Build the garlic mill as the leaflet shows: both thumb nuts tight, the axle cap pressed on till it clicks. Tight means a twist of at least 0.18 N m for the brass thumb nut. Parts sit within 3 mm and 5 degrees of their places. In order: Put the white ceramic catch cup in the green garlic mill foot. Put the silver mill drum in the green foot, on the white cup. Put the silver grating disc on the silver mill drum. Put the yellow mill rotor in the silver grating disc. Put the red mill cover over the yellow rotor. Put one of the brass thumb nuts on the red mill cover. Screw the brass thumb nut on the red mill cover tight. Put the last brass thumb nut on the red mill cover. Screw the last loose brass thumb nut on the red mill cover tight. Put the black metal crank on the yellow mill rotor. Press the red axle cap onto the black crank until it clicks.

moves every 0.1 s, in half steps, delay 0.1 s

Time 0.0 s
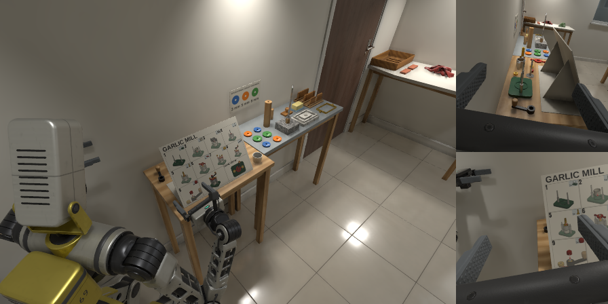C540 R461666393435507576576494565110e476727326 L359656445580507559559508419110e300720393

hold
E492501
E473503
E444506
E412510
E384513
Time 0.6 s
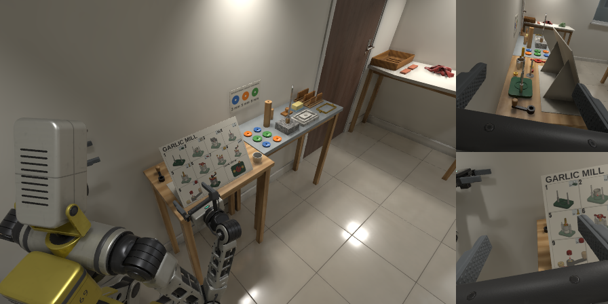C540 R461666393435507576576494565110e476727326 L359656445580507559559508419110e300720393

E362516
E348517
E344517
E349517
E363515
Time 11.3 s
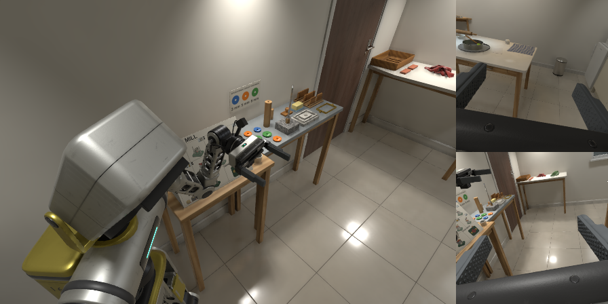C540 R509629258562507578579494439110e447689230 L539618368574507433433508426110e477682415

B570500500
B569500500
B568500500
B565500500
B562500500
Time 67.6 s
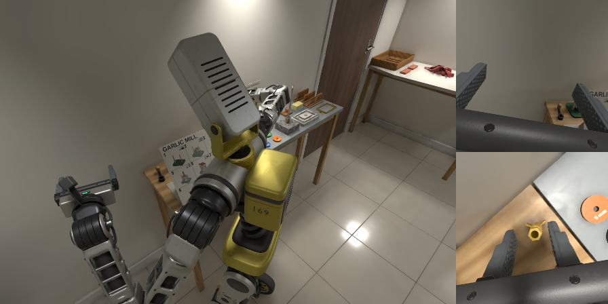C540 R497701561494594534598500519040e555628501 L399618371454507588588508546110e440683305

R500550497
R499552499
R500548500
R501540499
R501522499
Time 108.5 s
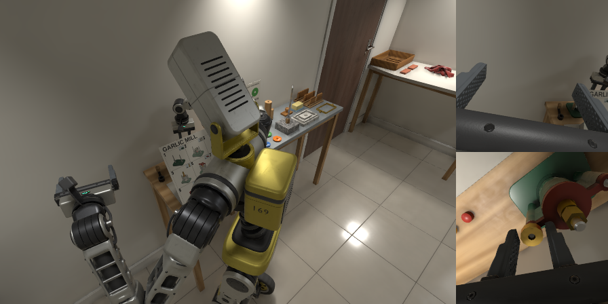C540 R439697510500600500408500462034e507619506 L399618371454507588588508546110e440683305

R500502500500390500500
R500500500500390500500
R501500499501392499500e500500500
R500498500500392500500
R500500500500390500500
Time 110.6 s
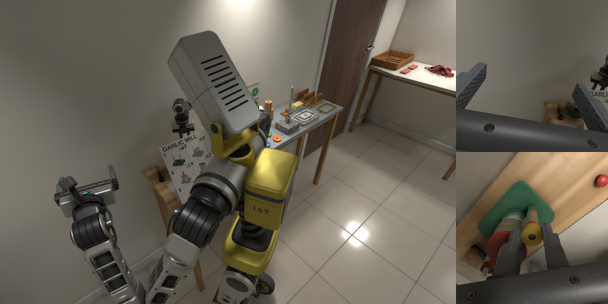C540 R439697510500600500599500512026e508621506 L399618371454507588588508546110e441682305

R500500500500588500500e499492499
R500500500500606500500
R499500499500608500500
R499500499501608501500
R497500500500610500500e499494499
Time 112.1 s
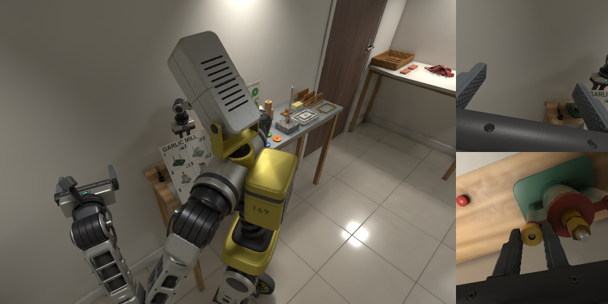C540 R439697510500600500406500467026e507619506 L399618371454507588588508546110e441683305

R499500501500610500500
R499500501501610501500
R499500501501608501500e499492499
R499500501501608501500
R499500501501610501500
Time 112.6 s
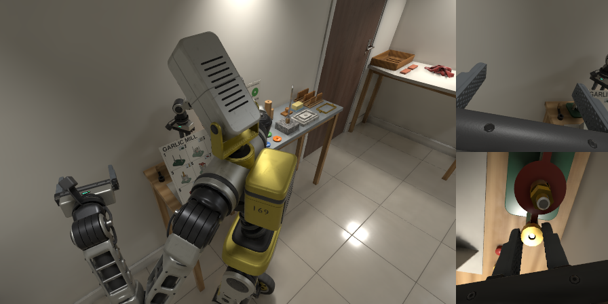C540 R439697510500600500417500556026e506618505 L399618371454507588588508546110e440683305

R499500501501602501500e500498500
R499500501501564501500
hold
hold
hold
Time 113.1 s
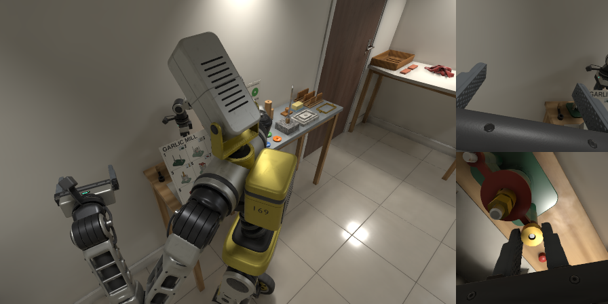C540 R439697510500600500473500596026e506618505 L399618371454507588588508546110e440683305

R500500500501500501515
R500500500501500501508
hold
R501500501500500500500
R501500501500476500500
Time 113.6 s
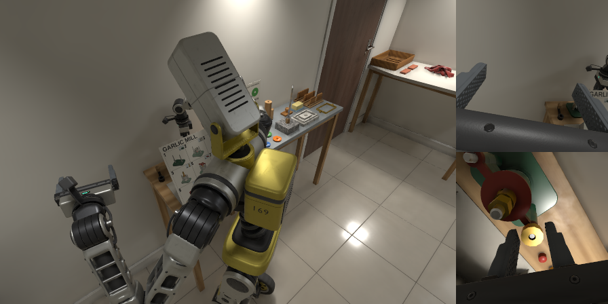C540 R439697510500600500473500596034e506618505 L399618371454507588588508546110e440683305

R500502500500432500500e500500500
R500502500500400500500
R500500500500392500500
R500500500501392499500e500502500
R499500499501390499500
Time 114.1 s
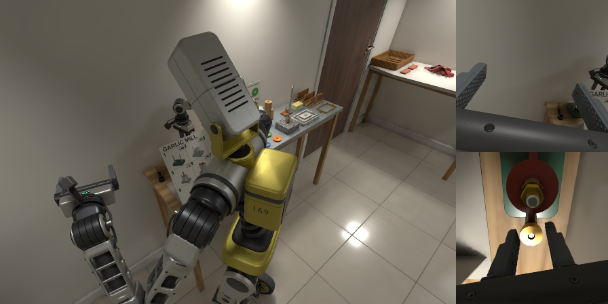C540 R439697510500600500414500552034e507618506 L399618371454507588588508546110e440683305

R499500499500390500500
R501500501499392499500e500502500
R501500501500392500500
R499500499500390500500
R500500500500390500500e497502500
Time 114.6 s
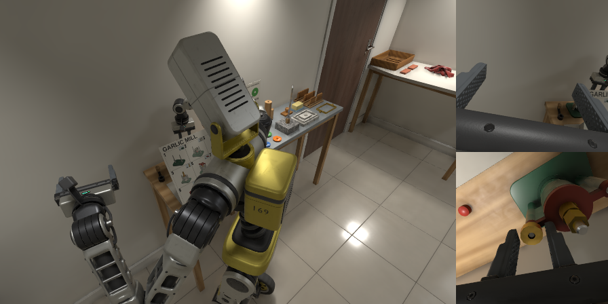C540 R439697510500600500412500453034e507619506 L399618371454507588588508546110e440683305

R500500500500390500500
R500500500501392499500
R500500500501392499500e500502500
R500500500500390500500
R500500500500390500500
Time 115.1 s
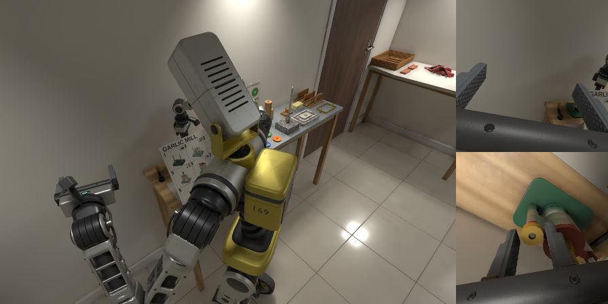C540 R438697510500600500507500400034e507620506 L399618371454507588588508546110e440683305

R500500500500392500500e503500500
R500500500500392500500
R500500500500390500500
R501502501501390499500e500502500
R500500500501392499500
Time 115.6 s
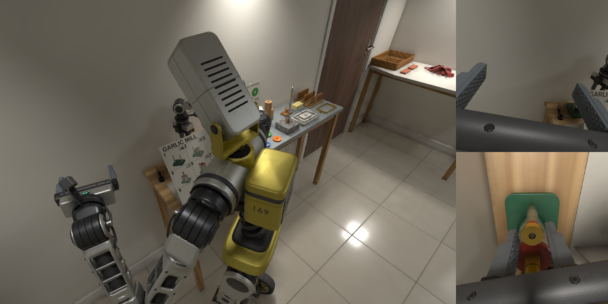C540 R439697510500600500584500446034e508621506 L399618371454507588588508546110e440683305

R499498499500392500500
R500500500500416500500e500500500
R501500501500460500500
R500500500500490500500
hold
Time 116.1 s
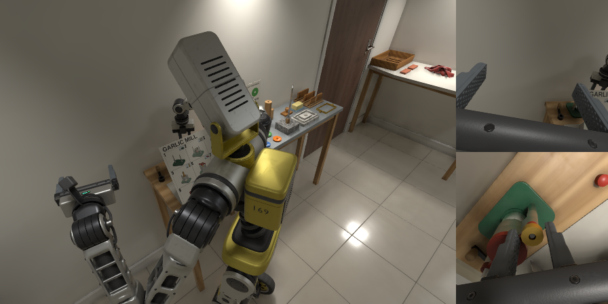C540 R439697510500600500599500512034e508621506 L399618371454507588588508546110e440683305

R500500500500500500478
hold
hold
hold
R500500500500526500500
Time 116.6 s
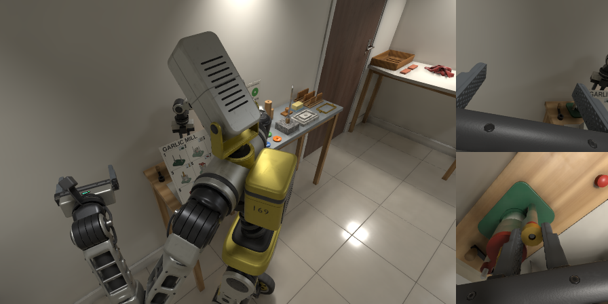C540 R439697510500600500599500512025e508621506 L399618371454507588588508546110e440683305

R500500500500570500500
R500500500500598500500e499494499
R500500500500608500500
R499500499500610500500
R499500499500608503500
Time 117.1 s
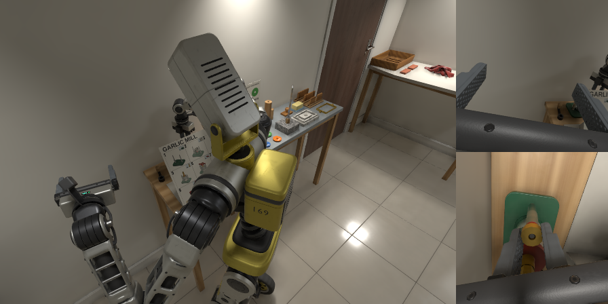C540 R439697510500600500580500441024e507621506 L399618371454507588588508546110e439683305

R497500500501608501500e500496500
R499500501500610500500
R499500501499610501500e499490499
R499500501501608501500
R499500501500608500500
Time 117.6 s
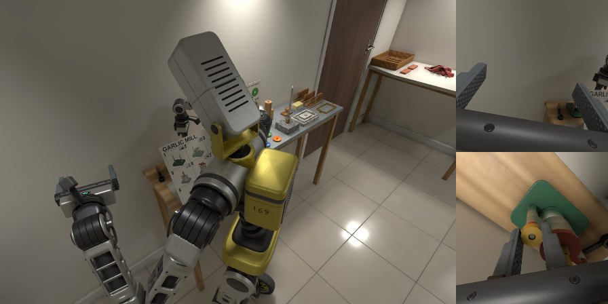C540 R439697510500600500490500400024e507620506 L399618371454507588588508546110e440683305

R499500501500610500500
R499500501501610501500e497498500
R499500501501610501500
R499500501501610501500e500496500
R499500501501608501500
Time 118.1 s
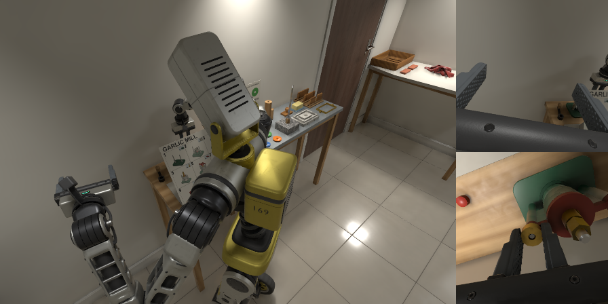C540 R439697510500600500405500467024e507619506 L399618371454507588588508546110e440683305

R499500501500608500500e499494499
R499500501501610501500
R499500501501610501500e499490499
R499500501500608500500
R499500501500608500500
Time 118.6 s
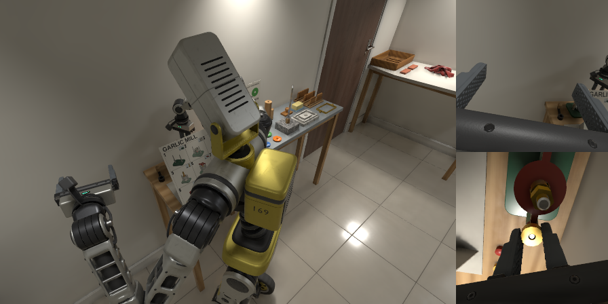C540 R439698510500600500417500556024e506618505 L399618371454507588588508546110e440683305

R499500501501610501500
R499500501501586501500e499492499
R500500500500540500500
R500500500500510500500
hold
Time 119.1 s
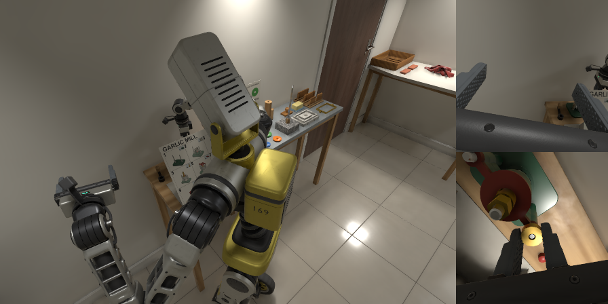C540 R439698510500600500473500596024e506617505 L399618371454507588588508546110e440683305

hold
R500500500501500501515
R500500500501500501510
hold
hold
R500500500500474500500
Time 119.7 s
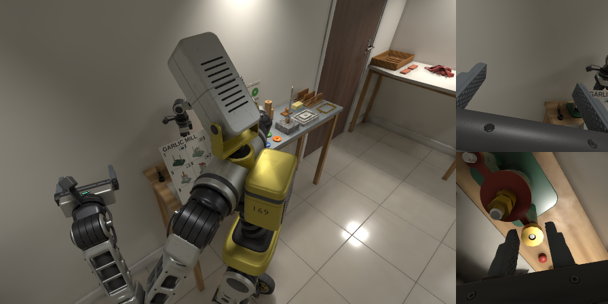C540 R439698510500600500473499596034e506617505 L399618371454507588588508546110e440683305

R500500500500430500500
R501502501499402499500
R501502501499394499500e500502500
R500500500500392500500
R499498499501390501500
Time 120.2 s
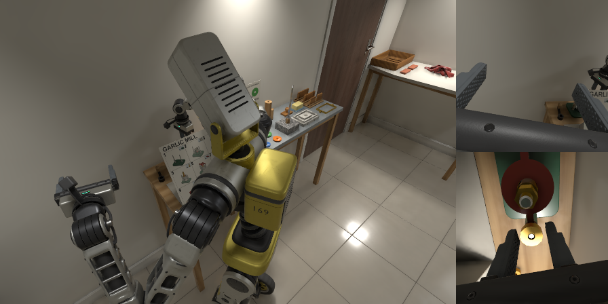C540 R439698510500600500415500552034e507618506 L399618371454507588588508546110e440683305

R500500500501390499500
R500500500501390499500e497502500
R500500500500390500500
R500500500500392500500
R500502500500392500500e500502500
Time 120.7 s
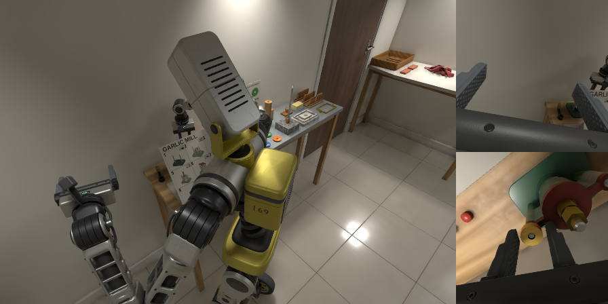C540 R439697510500600500408500462034e507619506 L399618371454507588588508546110e440682305

R500500500500390500500
R500498500500390500500
R500500500501392499500e497502500
R500500500501392499500
R500500500500390500500
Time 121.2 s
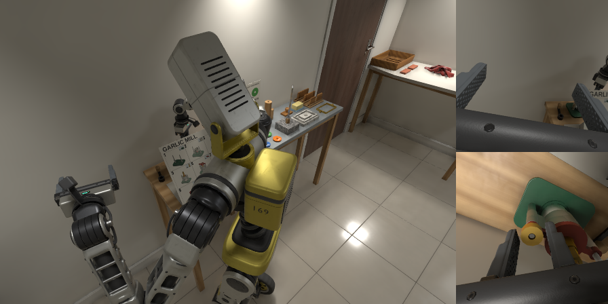C540 R439697510500600500496500400034e507620506 L399618371454507588588508546110e441682305

R501502501500390500500e500502500
R499500501500392500500
R499498499501392499500
R500500500501390499500e500502500
R500502500500390500500
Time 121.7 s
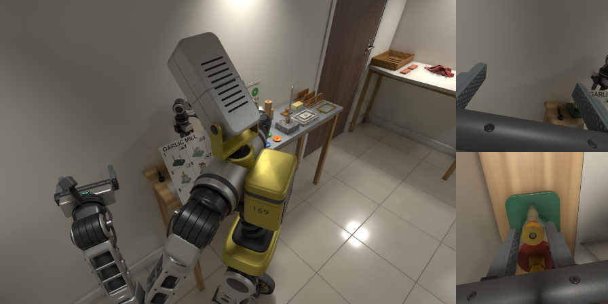C540 R438697510500600500578500437034e507621506 L399618371454507588588508546110e440683305

R500500500500392500500e500500500
R500500500500416500500
R500500500500460500500
R501500501500490500500
hold
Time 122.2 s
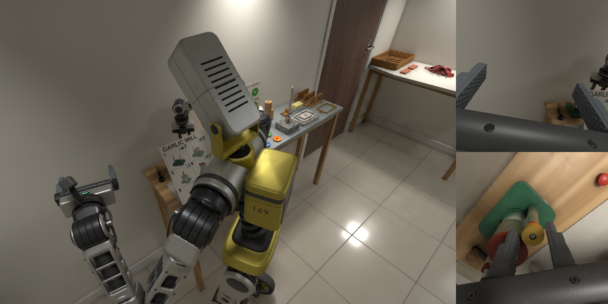C540 R439698510500600500599500512034e508622506 L399618371454507588588508546110e440683305

R500500500500500500478
hold
hold
hold
R499500499500526500500
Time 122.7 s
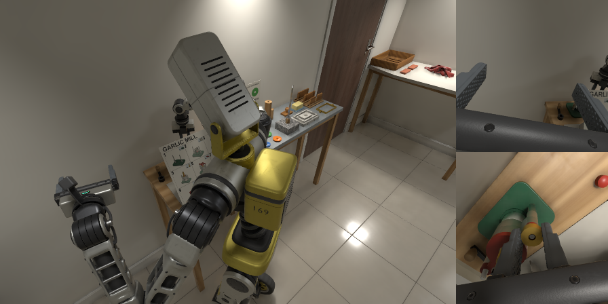C540 R439698510500600500599500513025e508622506 L399618371454507588588508546110e440683305

R499500499500570500500
R499500499500598500500e499492499
R499500499500608500500
R499500499500610500500
R499500499499610501500
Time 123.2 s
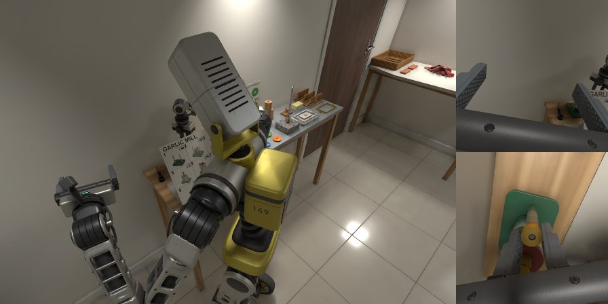C540 R439698510500600500581500441025e507621506 L399618371454507588588508546110e440683305

R497500500500608503500e500496500
R497500500501608501500
R497500500500610500500
R497500500500610500500e499494499
R499500501500608500500
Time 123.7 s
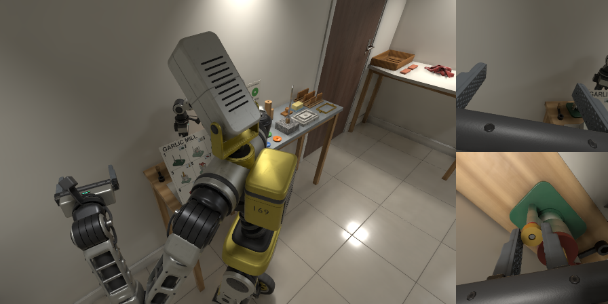C540 R439698510500600500490500400025e507620506 L399618371454507588588508546110e440683305

R499500501500608500500
R499500501501610501500e499492499
R499500501501610501500
R499500501500610500500
R499500501499610501500
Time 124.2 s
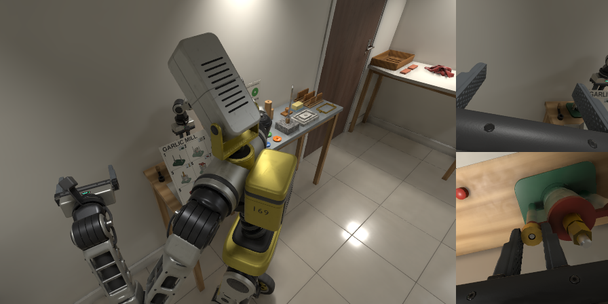C540 R439698510500600500409500458024e507619506 L399618371454507588588508546110e440683305

R499500501500608503500e500494500
R499500501501608501500
R499500501501610501500
R499500501501610501500e500498500
R499500501501608501500
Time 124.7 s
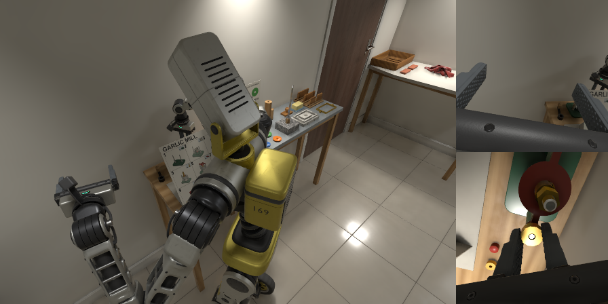C540 R439698510500600500417500556024e506619506 L399618371454507588588508546110e440683305

R499500501501608501500e499490499
R499500501501586501500
R499500501501542501500
hold
hold
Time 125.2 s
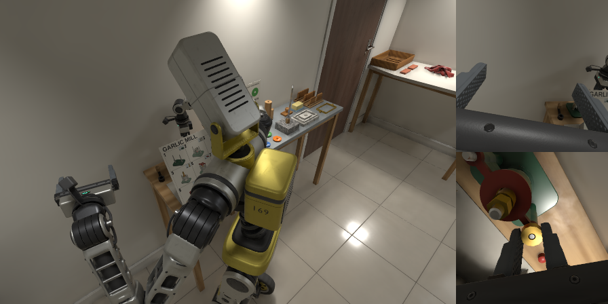C540 R439698510500600500473500596024e506617505 L399618371454507588588508546110e440683305

R499500501500498500515
R499500501500498500510
hold
hold
R501500499501492501500
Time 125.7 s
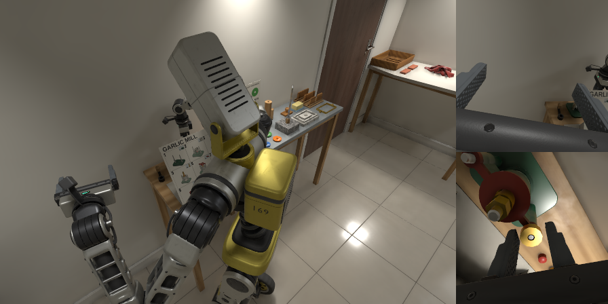C540 R438698510500600500473500596034e506617505 L399618371454507588588508546110e440683305

R501500499500454500500
R500500500500414500500
R499502501500396500500e500502500
R500502500501392499500
R500500500500390500500
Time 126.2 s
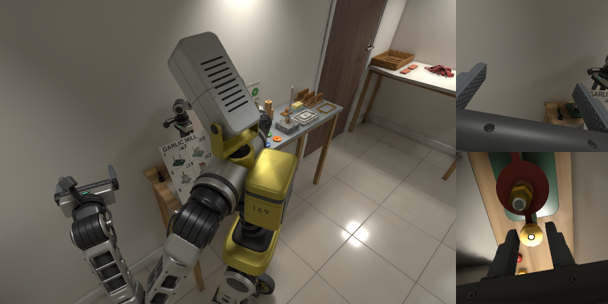C540 R438698510500600500420500560034e506618505 L399618371454507588588508546110e440683305

R503500500500390500500e504504501
R501500501500392500500
R499500499500392500500
R500500500501390499500e500502500
R500500500501390499500
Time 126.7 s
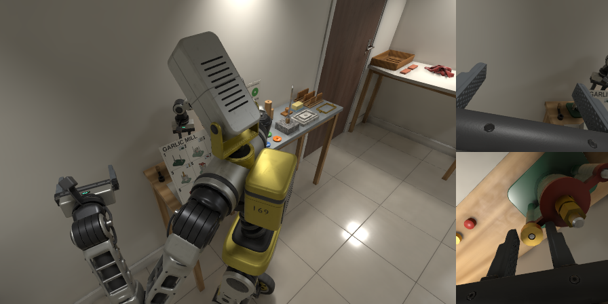C540 R439698510500600500404500472034e507620506 L399618371454507588588508546110e440683305

R499500499500390500500
R500500500500392500500e500500500
R500500500500392500500
R500498500500390500500
R501500501501390499500e500500500
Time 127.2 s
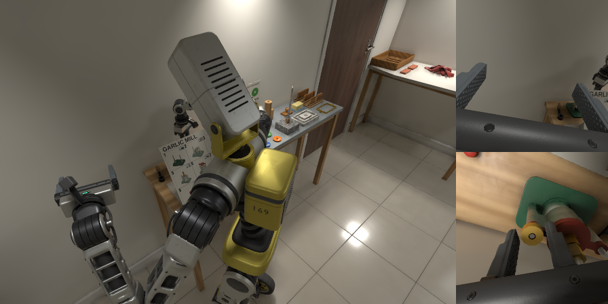C540 R438698510500600500475500403034e507620506 L399618371454507588588508546110e440683305

R500500500501392499500
R499500499500392500500
R500500500500390500500
R501500501500390500500e500500500
R500500500500392500500
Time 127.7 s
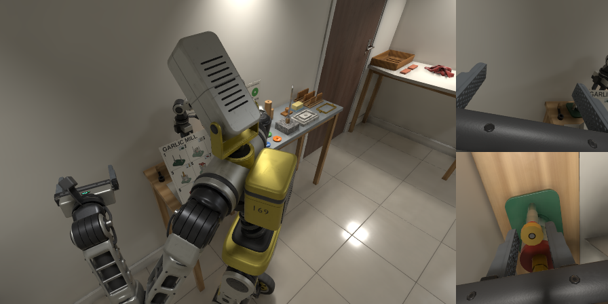C540 R439698510500600500578500437034e508621506 L399618371454507588588508546110e440683305

R499500501500392500500
R500502500501398499500e500502500
R500500500500436500500
R499500499500478500500
R500500500
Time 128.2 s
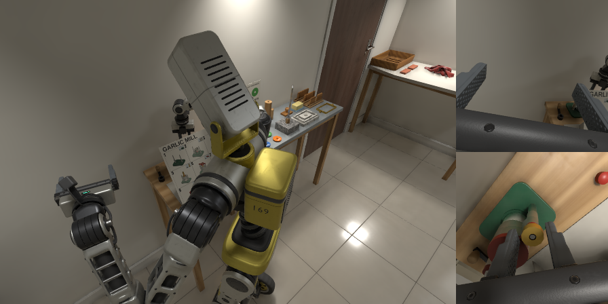C540 R439698510500600500599500511034e507622506 L399618371454507588588508546110e441682305

R500500500500500500478
hold
hold
hold
R500500500500508500500
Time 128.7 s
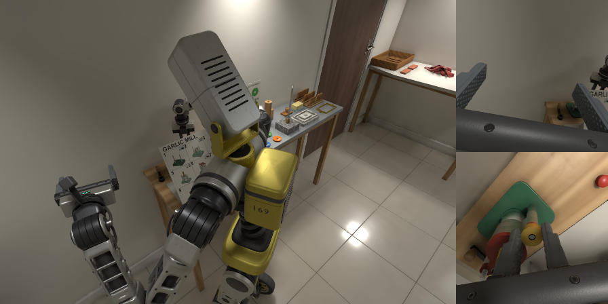C540 R439698510500600500599500513025e507622506 L399618371454507588588508546110e441682305

R500500500500548500500
R500500500500588500500e499494499
R500500500500604500500
R499500499500608500500
R499500499501610501500
